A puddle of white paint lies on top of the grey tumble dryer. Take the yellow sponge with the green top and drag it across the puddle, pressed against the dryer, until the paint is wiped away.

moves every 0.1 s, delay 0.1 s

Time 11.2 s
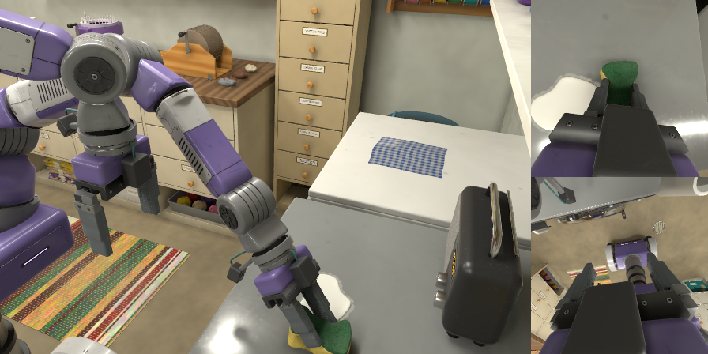C530 R452591371500600500460500408094e383512350 L523633360550577461443496418040e445546419

hold
hold
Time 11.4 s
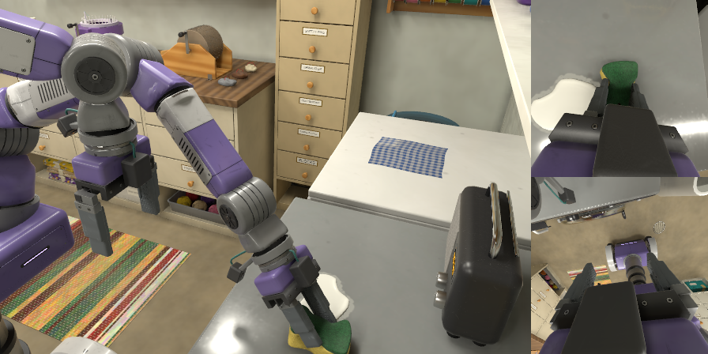C530 R452591371500600500460500408094e383512350 L523633360550577461443496418040e445546419

hold
hold
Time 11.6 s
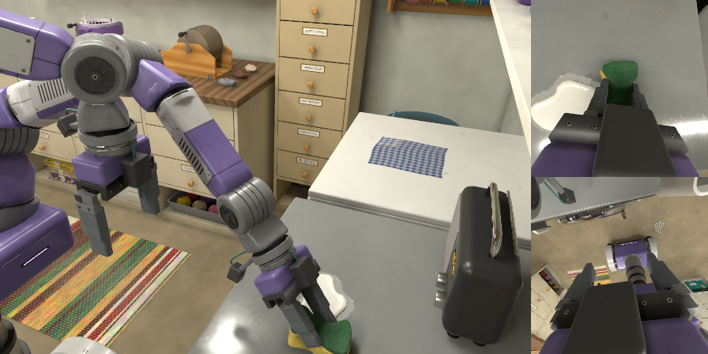C530 R452591371500600500460500408094e383512350 L523633360550577461443496418040e445546419

hold
hold
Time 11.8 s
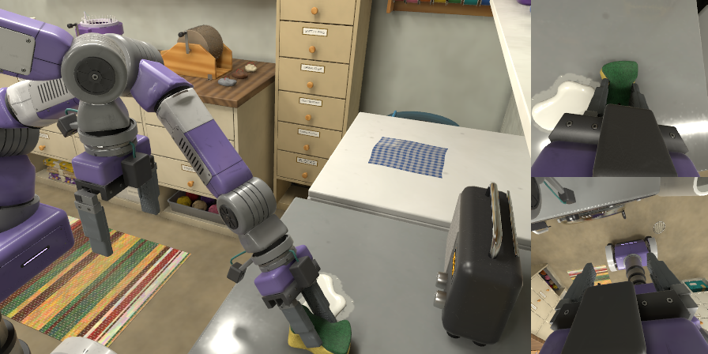C530 R452591371500600500460500408094e383512350 L523633360550577461443496418040e445546419

L502504506
L505504512
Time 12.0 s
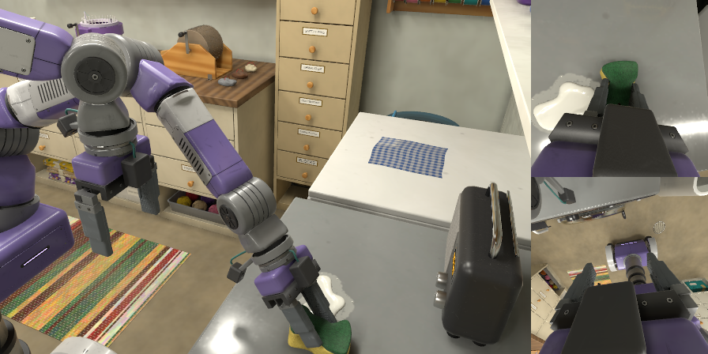C530 R452591371500600500460500408094e383512350 L523633360550577461443496418040e445546420

L507504517
L509504522
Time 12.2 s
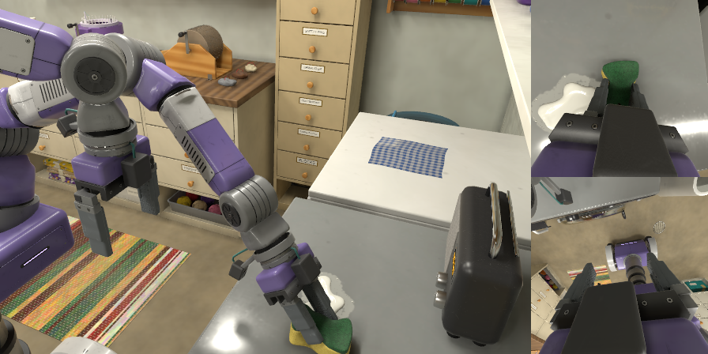C530 R452591370500600500460500408094e383512350 L524633362550577461443496418040e445546421

L509504523
L509504522
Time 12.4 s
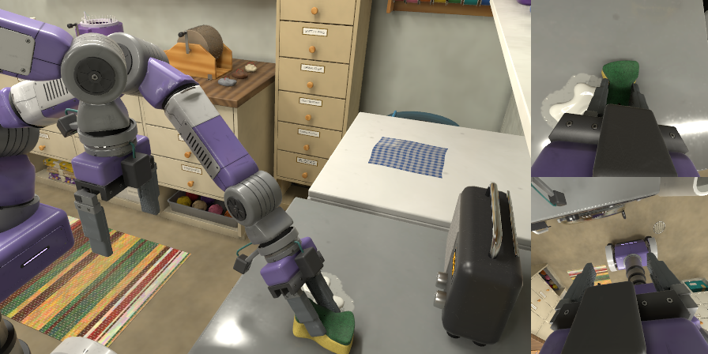C530 R452591371500600500460500408094e383512350 L526633367550577461443495418040e446547426

L509504521
L509504520
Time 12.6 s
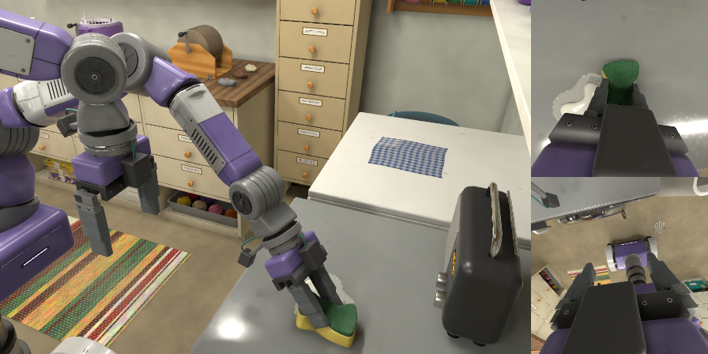C530 R452591371500600500460500408094e383512350 L528633370550577461443495418040e447548430

L508504520
L507504519
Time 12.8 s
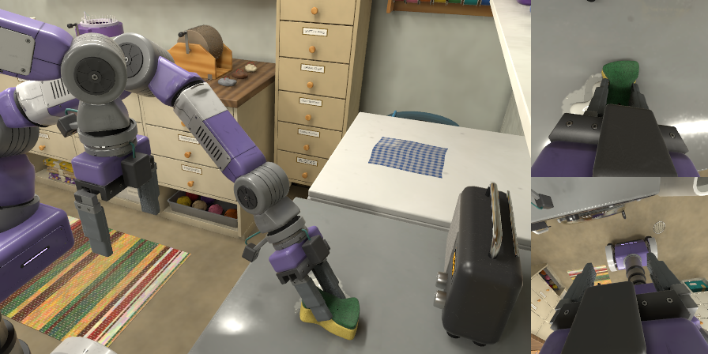C530 R452591371500600500460500408094e383512350 L530633374550577461443495418040e447549433

L507504518
L507504518
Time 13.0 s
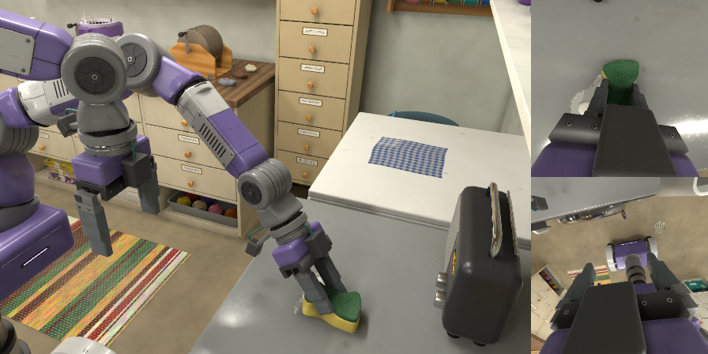C530 R452591371500600500460500408094e383512350 L531633377550577461443495418040e448550435

L507505518
L507504518
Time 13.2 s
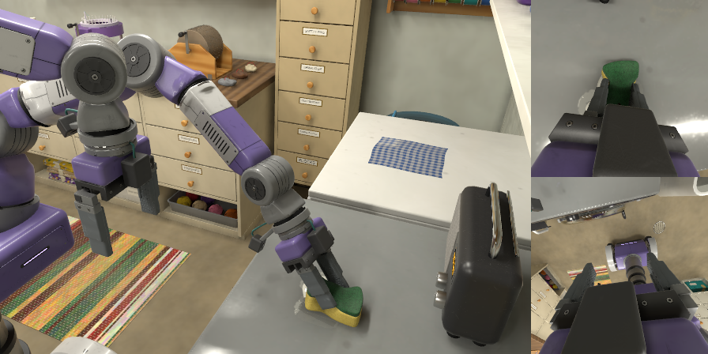C530 R452591371500600500460500408094e383512350 L532633380550577461443495418040e448550438

L507504517
L507504518
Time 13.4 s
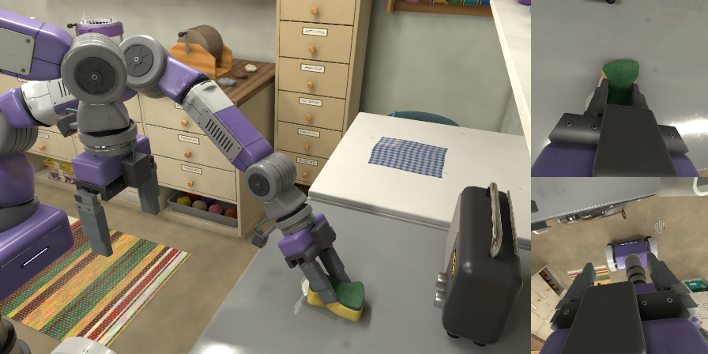C530 R452591370500600500460500408094e383512350 L533633382550577461443495418040e448551439

L507505518
L507504517
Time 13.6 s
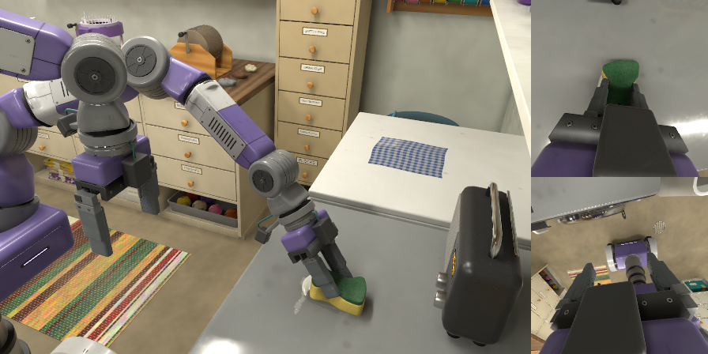C530 R452591371500600500460500408094e383512350 L535633386550577461443495418040e449553442

L506504516
L506505515
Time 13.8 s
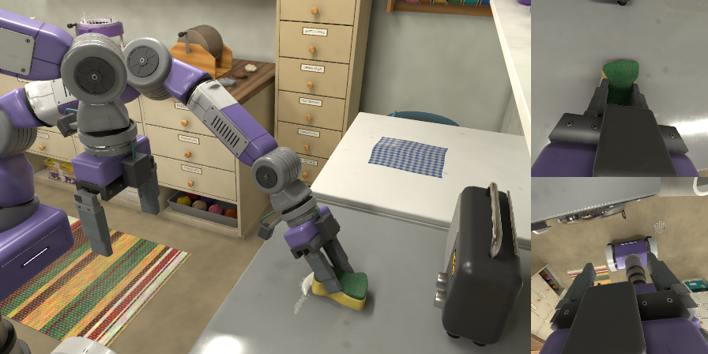C530 R452591371500600500460500408094e383512350 L536633388550577461443495418039e449553443

L505505513
L505504513
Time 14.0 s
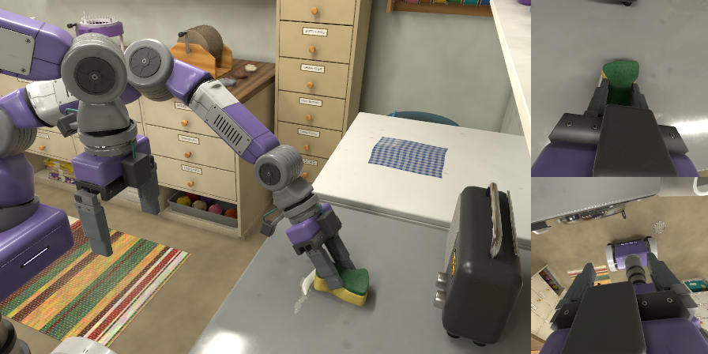C530 R452591371500600500460500408094e383512350 L537633390550577461443495418040e449555446

L505504514
L504505513
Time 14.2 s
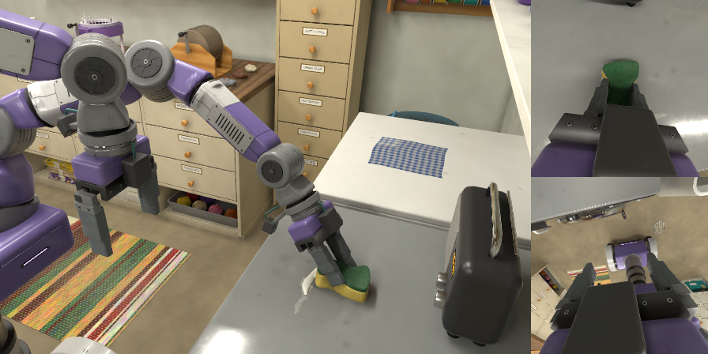C530 R452591371500600500460500408094e383512350 L538633393550577461443495418040e449555447

L504505512
L504504512e501508509
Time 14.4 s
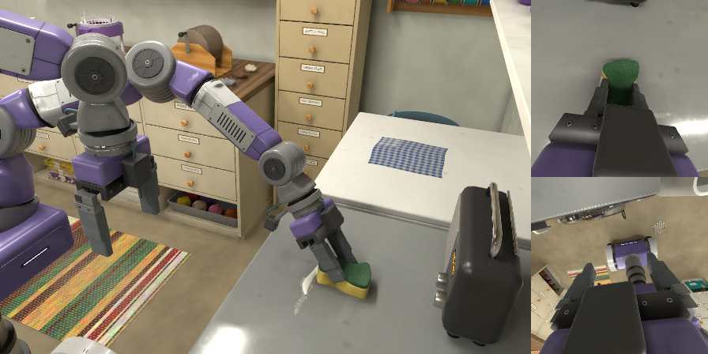C530 R452591370500600500460500408094e383512350 L539633394550577461443495418040e449556448

L504504512e501508508
L504503512e501505505
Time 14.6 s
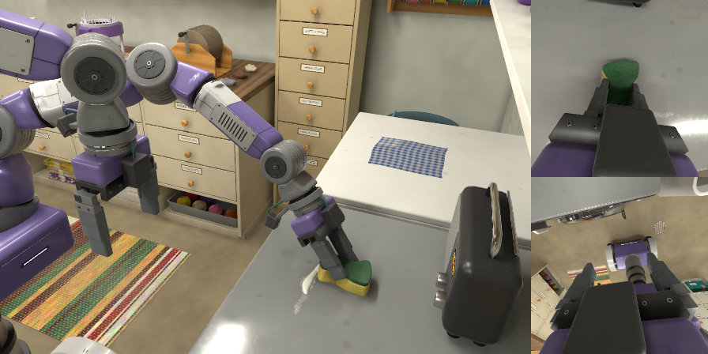C530 R452591371500600500460500408094e383512350 L539633396550577461443495418040e449558450

L503496509e499499503
L503489508e498495503
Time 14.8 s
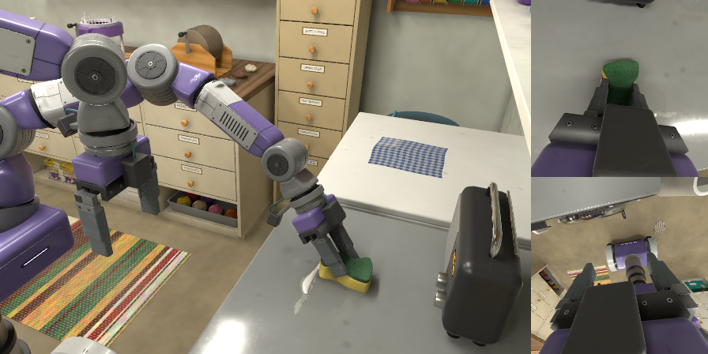C530 R452591371500600500460500408094e382512350 L540633398550577461443496418039e449558451

L506490513e498498505
L508496517
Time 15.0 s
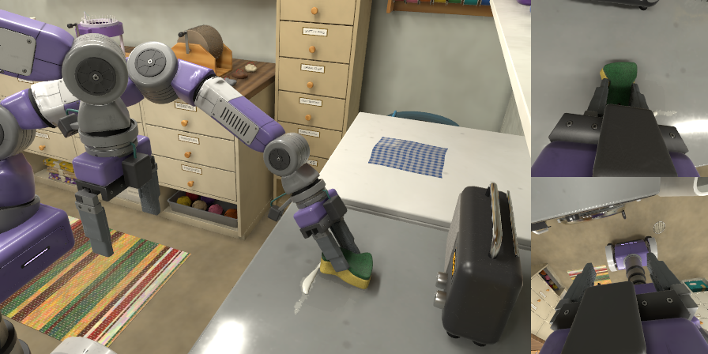C530 R452591371500600500460500408094e383512350 L541630400550578461443496418039e448557452

L506509514
L504515508
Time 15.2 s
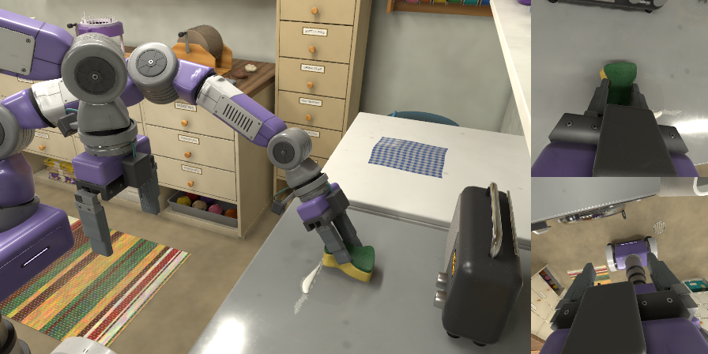C530 R452591371500600500460500408094e383512350 L543631404550578462443496418039e449559453

L502512504
L501507504
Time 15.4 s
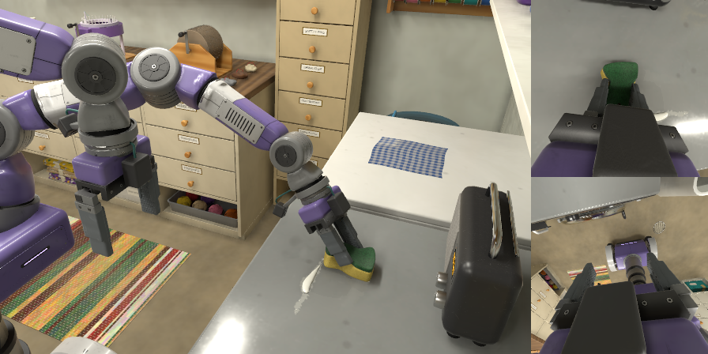C530 R452591371500600500460500408094e383512350 L543633404550577461443496418040e449560453

L501506505
L500505506
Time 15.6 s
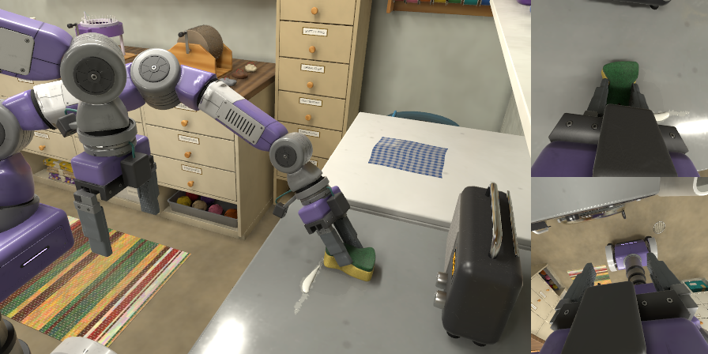C530 R452591371500600500460500408094e383512350 L543633404550577461443496418040e449561454

L496505508
L492504509
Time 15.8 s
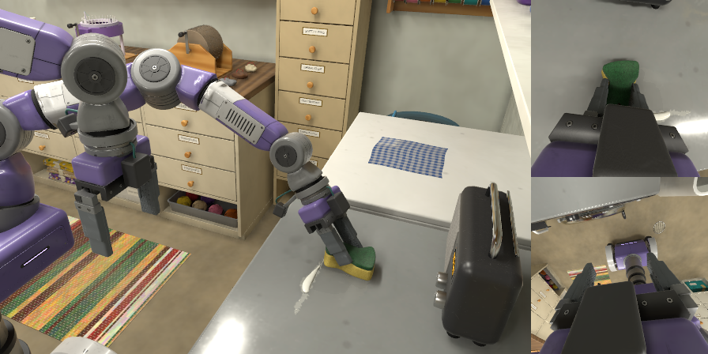C530 R452591370500600500460500408094e383512350 L543633406550577461443496418040e449561455

L486504510
L480505510
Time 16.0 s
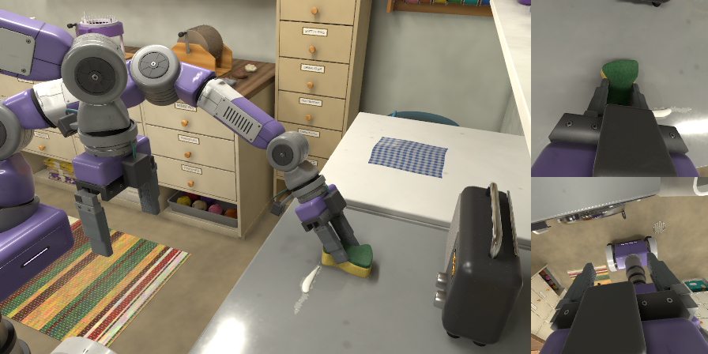C530 R452591371500600500460500408094e383512350 L540633407551577461443496418040e447558457

L477505507
L478504501
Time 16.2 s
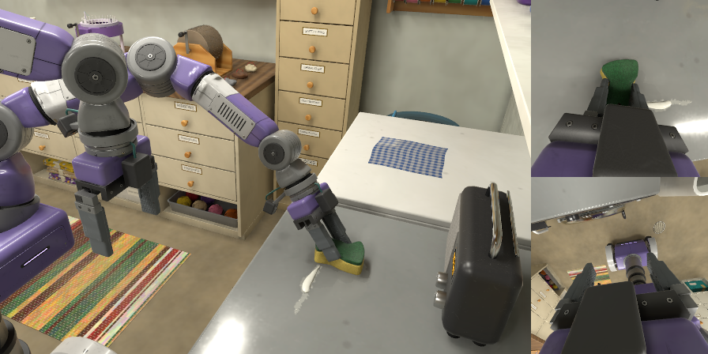C530 R452591371500600500460500408094e383512350 L536633409551577461443496418040e445554459

L482504492
L486504482
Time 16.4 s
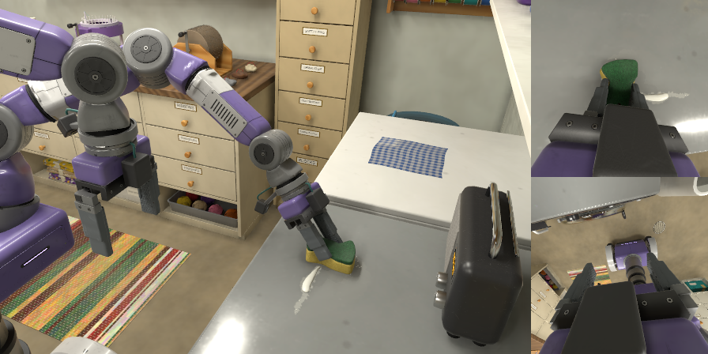C530 R452591371500600500460500408094e383512350 L532633408551577462443496418040e444551459

L487504476
L487504474
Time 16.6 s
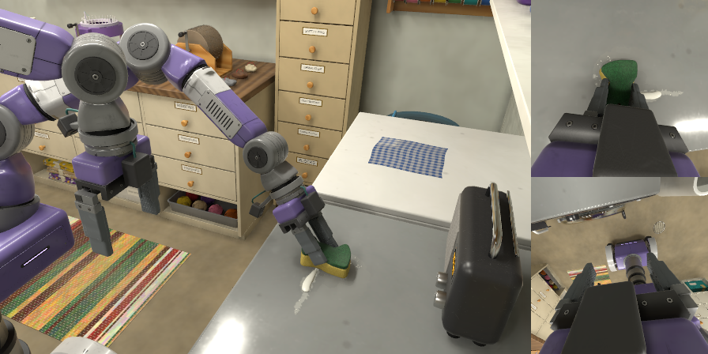C530 R452591371500600500460500408094e383512350 L530633403551577462443496418040e444548455

L487504473
L487503473
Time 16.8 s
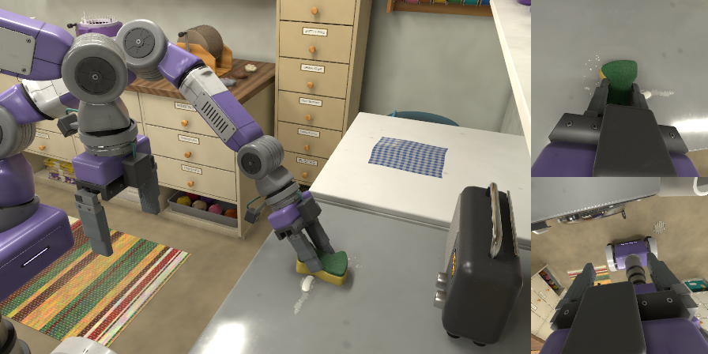C530 R452591371500600500460500408094e383512350 L528634398551577462443496418040e444546451

L487503473
L487503472
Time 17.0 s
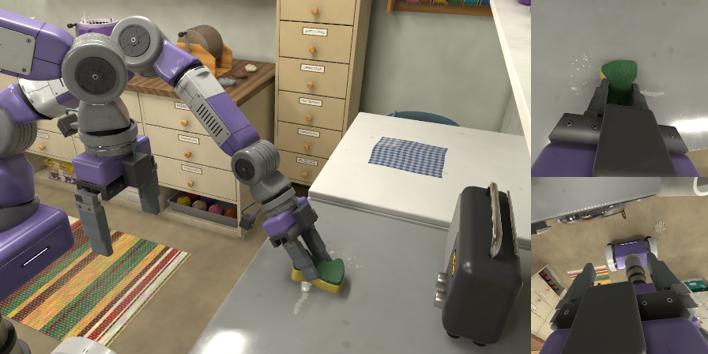C530 R452591371500600500460500408094e383512350 L525634393551577462443496418040e444543446

L487503472
L487504473
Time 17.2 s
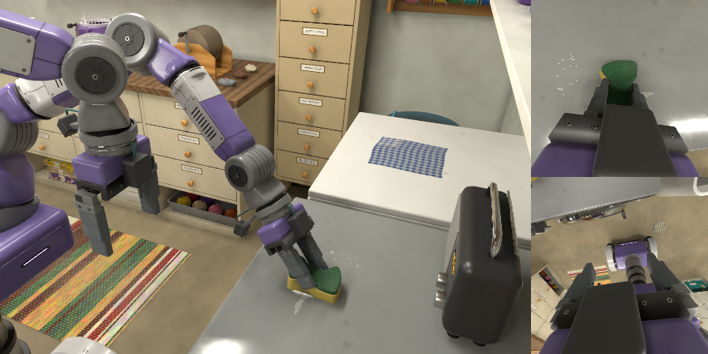C530 R452591371500600500460500408094e383512350 L523633387551577462443496418040e444541441

L487504473
L487504473
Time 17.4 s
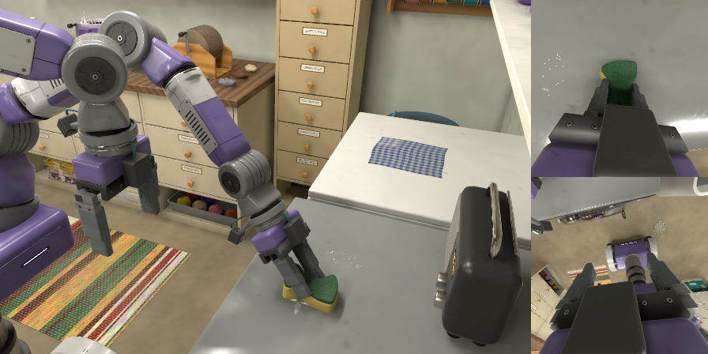C530 R452591371500600500460500408094e383512350 L521634382551577462443496418040e443540435

L488503476
L490503480
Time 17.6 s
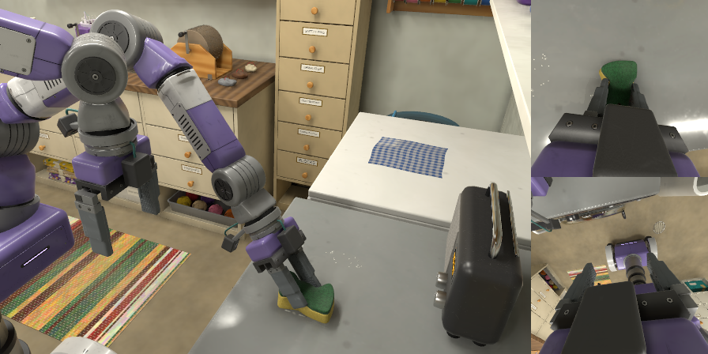C530 R452591371500600500460500408094e383512350 L519634378551577462443496418040e443539432

L491504483
L492504485
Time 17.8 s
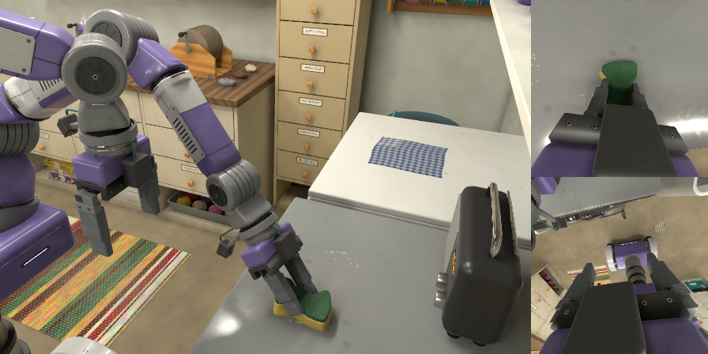C530 R452591371500600500460500408094e383512350 L517633374551577462443496418040e442538428

L493503487
L494503488
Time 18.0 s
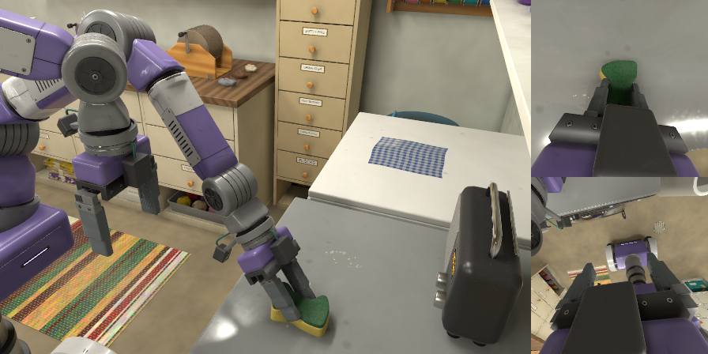C530 R452591371500600500460500408094e383512350 L516634372551577462443496418040e441537425

L495504490
L494504490
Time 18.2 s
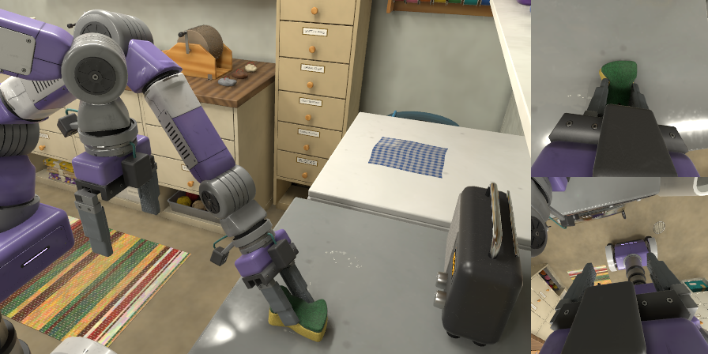C530 R452591371500600500460500408094e383512350 L515633369551577462443496418040e440537422

L495504490
L495502490
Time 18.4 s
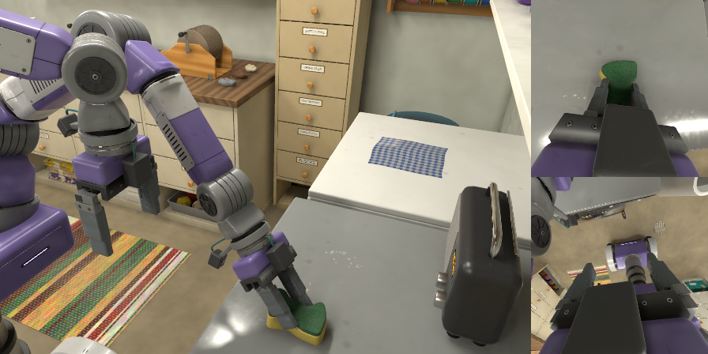C530 R452591371500600500460500408094e383512350 L514634368551577462443496418040e440537421

L496495492
L496488493
